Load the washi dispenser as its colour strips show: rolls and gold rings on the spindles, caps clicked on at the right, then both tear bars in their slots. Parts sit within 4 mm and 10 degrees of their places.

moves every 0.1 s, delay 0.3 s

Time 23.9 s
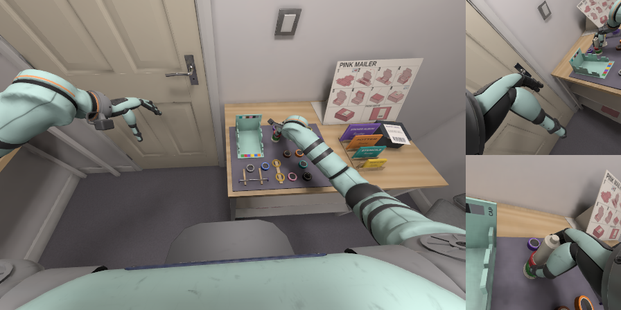C558 R556642372473594522561499580031t512517605i520560605m505561605e592604278 L441584329519598504469510405081t513510603i518411604m503410605e370558257

hold
Rt501508498i500497499m500495499
Rt500503500i500499500m500498500
Rt500499500i500501500m500501500
R501497499t500499500i499501500m500501500
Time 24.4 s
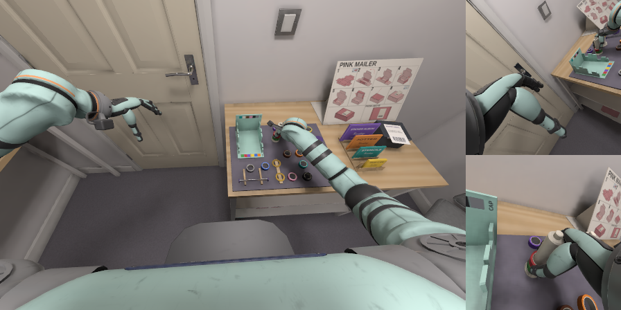C558 R556643371473594522561499580030t512517605i521559605m505561605e592605278 L441584329519598504469510405081t513510603i518411604m503410605e370558257

R501496499t500498500i499502500m500502500
R500491499t500498500i500503500m500502500
R500485499t500495500i500507500m500506500
R503478497500498499500t501494500i500508500m500507500
R506472494499496498500m500504500
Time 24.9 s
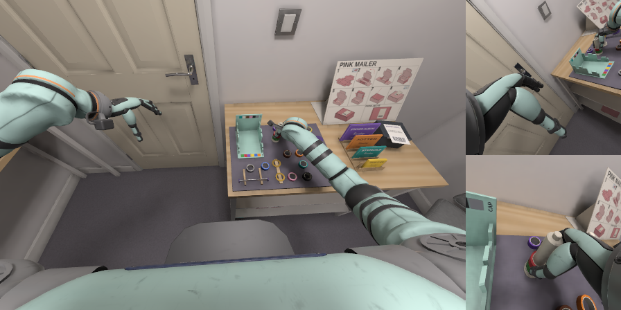C558 R556643371473594522561499580035t512515605i520561605m505563605e592605278 L441584329519598504469510405081t513510603i518411604m503410605e370558257

R509467493499494497500
R511466495499493497500e517486504
R511471503499490496500
R511478511498488495500
R510487518498486494500
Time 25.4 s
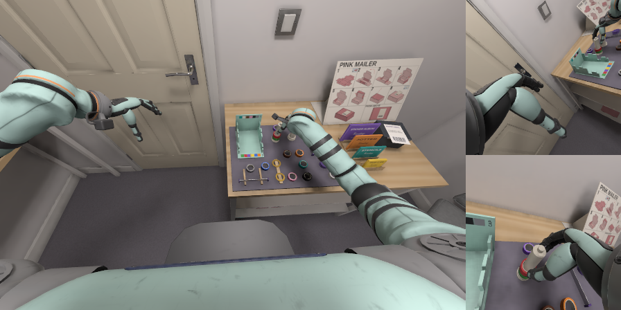C558 R558630369474595520556498583048t512509605i520570605m505569605e596602278 L441584329519598504469510405081t513510603i518411604m503410605e370558257

R508494523498484493500
R505503525498484492500
R502512523498484493500
R498520519498484493500
R495525516499484493500
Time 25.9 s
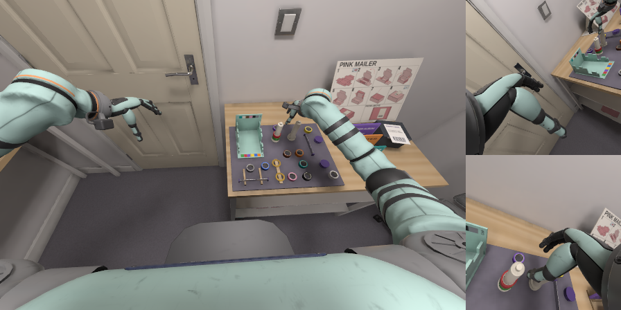C558 R564621377481598511534496594048t512509605i520570605m505569605e601592285 L441584329519598504469510405081t513510603i518411604m503410605e370558258

R492528511499484493500
R491529505499485493500
R492525502499487494500
R493520500499490495500
R495516499499494497500
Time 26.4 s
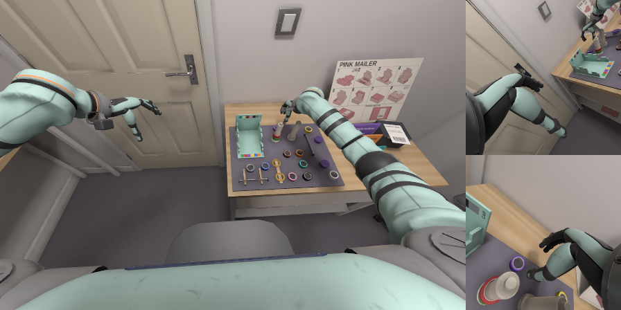C558 R563633387493600502503498600048t512509605i520570605m505569605e594588294 L441584329519598504469510405081t513510603i518411604m503410605e370558257

R498513499
R500507499500499500500
hold
hold
hold
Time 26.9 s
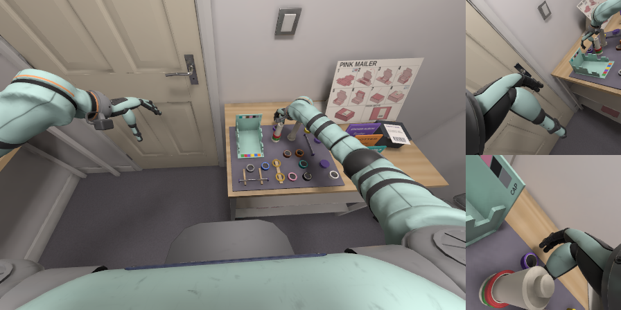C558 R560645388500600500487501599048t512509605i520570605m505569605e588589296 L441584329519598504469510405081t513510603i518411604m503410605e370558257

hold
R500506499
R500513499
R500512499
R500509499
R500504499
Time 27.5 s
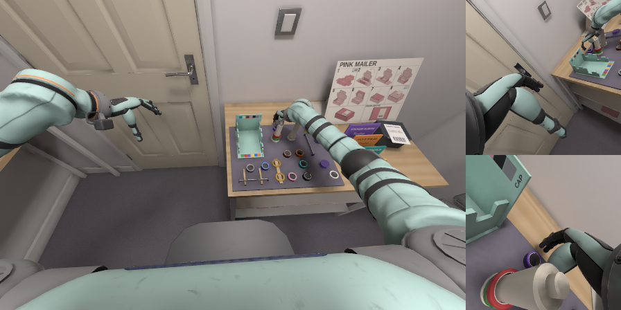C558 R560648388500600500486500599048t512509605i520570605m505569605e587589296 L441584329519598504469510405081t513510603i518411604m503410605e370558257

hold
hold
R501499499t500504500i500497500m500497500
Rt500509500i500492500m500491500
Rt500505500i500494500m500494500
Rt500506499i500498499m500498499
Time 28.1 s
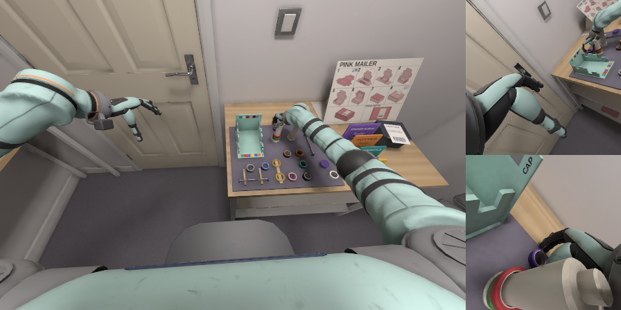C558 R560652388500600500486500599048t512509605i520570605m505569605e585590296 L441584329519598504469510405081t513510603i518411604m503410605e370558257

R500497499t500501500i500498500m500498500
Rt500504500i500495500m500495500
R501497498t500499500i500496500m500500501
R501495498t500501500i499500500m500499500
R501486498t500506499i499500500m500498499
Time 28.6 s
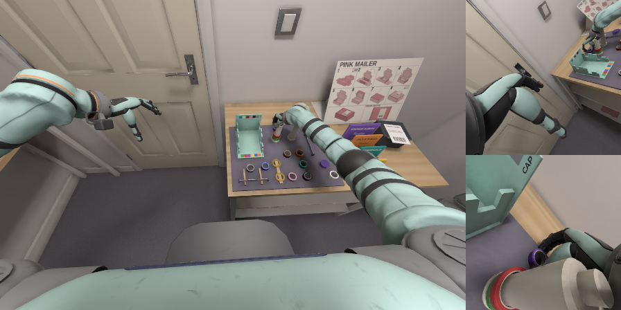C558 R560651388500600500486500599035t513516605i520563605m505563605e584590296 L441584329519598504469510405081t513510603i518411604m503410605e370558257

R502474497t501511498i500498499m500495498
R504462494t501509499m500496499
R507453491t500508499i500496500m500496499
R508452486t500508499i500496500m500495499
R507456481t500509498e526487492
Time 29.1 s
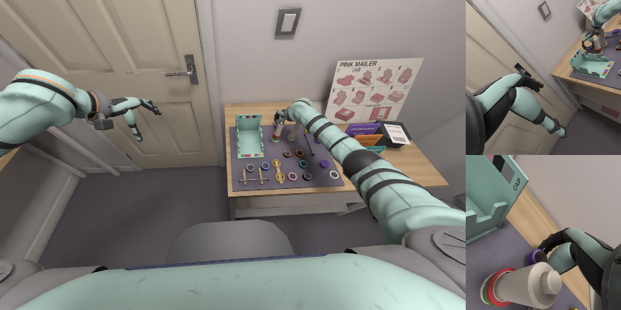C558 R561643387500600500486500599032t513517604i520562605m505562605e588589296 L441584329519598504469510405081t513510603i518411604m503410605e370558257

R505467477t500510498i499496499m500494498
R504479475t500512498i499494499m500493498
R503488476500500501500
R502494479
R497497487
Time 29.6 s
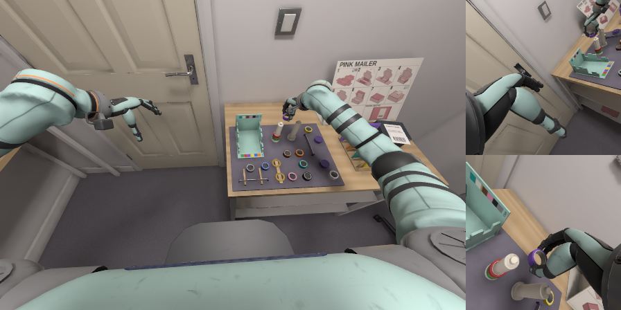C558 R564622378501600500486500599031t513518604i520561605m506561605e602584291 L441584329519598504469510405081t513510603i518411604m503410605e370558257

R494498494
R495499498
hold
hold
R500498499
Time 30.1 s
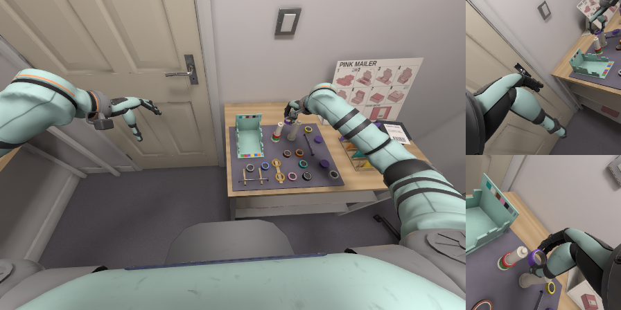C558 R563620371500600500487500599030t512518605i520560605m506561605e607584286 L441584329519598504469510405081t513510603i518411604m503410605e370558258

hold
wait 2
R491500499
R483502499
R485504499501500501500
R491506499
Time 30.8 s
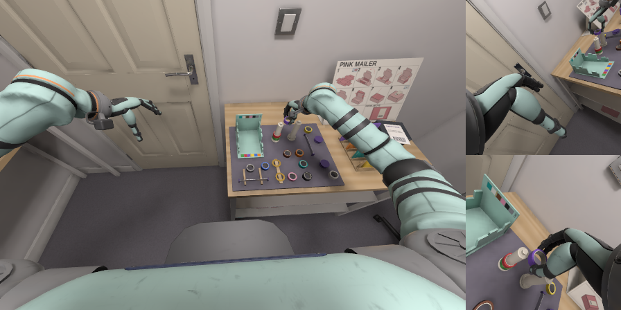C558 R562620371500600500487500599030t512518605i520560605m506561605e607584286 L441584329519598504469510405081t513510603i518411604m503410605e370558257

R496508499
R499510499
R500517499
R500523499
R500525499
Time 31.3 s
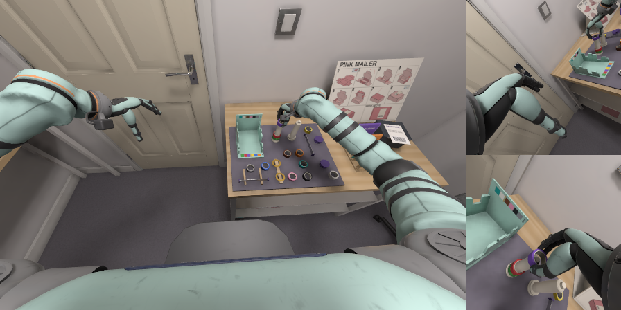C558 R556624371499600501487499599030t512518605i520560605m506561605e603587287 L441584329519598504469510405081t513510603i518411604m503410605e370558257

R501524499
R500519498
R500512498
R501506499
hold
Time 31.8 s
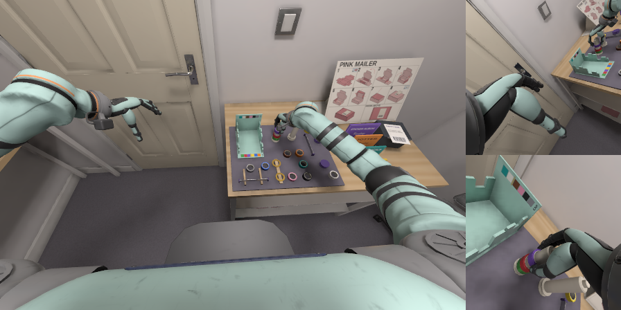C558 R556637371499600501487499599030t512518605i520560605m506561605e601592285 L441584329519598504469510405081t513510603i518411604m503410605e370558257

hold
hold
hold
R500498499t501509498i500496499m499495499
R500497499t500503500i500499500m500498500
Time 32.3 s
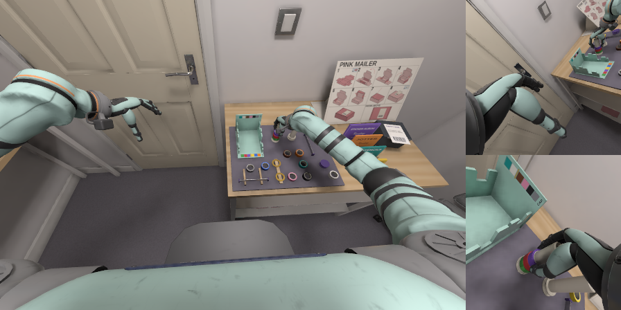C558 R556640371499600501487499599030t512518605i520560605m506561605e600593285 L441584329519598504469510405081t513510603i518411604m503410605e370558257

Rt500499500i500501500m500501500
R500496499t500499500i500501500
R501491499t500499500i500502500m500502500
R502485499t500498500i500503500m500502500
R506478501500501500500t500494500i500505500m500506500
R510472503500502501500
